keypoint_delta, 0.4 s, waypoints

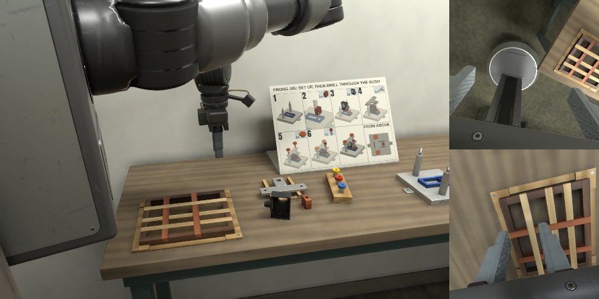R -34 349 778, 0 100 1, 14 1 -99, 34. L -464 45 661, 0 100 0, 93 0 37, 110. Base. Camera 525, -2 41 91, 100 5 0

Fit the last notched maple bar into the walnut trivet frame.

R520478504502500499501499499 L500500500 B500500500
